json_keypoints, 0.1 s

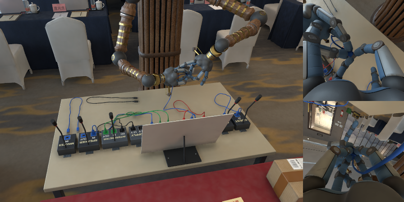R 524 44 200, -25 96 -10, -91 -19 38, 9, tips 0 -15 179, 15 1 178, -1 13 178, -12 -1 177. L 518 66 179, -17 -57 -81, -99 9 14, 11, tips 0 17 162, 115 0 177, -3 -15 160, -115 0 177. Base. Camera 1772 -436 965, -79 15 -60, 19 98 0
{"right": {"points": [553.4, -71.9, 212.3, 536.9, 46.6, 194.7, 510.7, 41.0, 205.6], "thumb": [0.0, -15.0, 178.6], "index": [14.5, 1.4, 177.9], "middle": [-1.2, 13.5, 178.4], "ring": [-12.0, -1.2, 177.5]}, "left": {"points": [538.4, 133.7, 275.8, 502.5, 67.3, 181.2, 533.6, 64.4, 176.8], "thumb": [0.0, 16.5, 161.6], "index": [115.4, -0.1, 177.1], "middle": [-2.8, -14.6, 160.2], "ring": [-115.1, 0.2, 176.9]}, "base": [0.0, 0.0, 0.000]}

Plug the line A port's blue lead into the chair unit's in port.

{"right": {"points": [553.4, -72.0, 212.1, 532.8, 45.6, 196.3, 514.6, 41.8, 203.9], "thumb": [0.0, 6.3, 165.4], "index": [-14.0, 0.4, 158.3], "middle": [0.1, -16.6, 157.3], "ring": [15.2, 0.0, 157.9]}, "left": {"points": [538.1, 137.0, 280.1, 499.0, 70.9, 186.0, 536.6, 67.3, 180.5], "thumb": [0.0, 21.0, 161.6], "index": [122.9, -0.1, 173.2], "middle": [-2.3, -18.6, 160.7], "ring": [-122.2, 0.2, 173.4]}, "base": [0.0, 0.1, 0.000]}
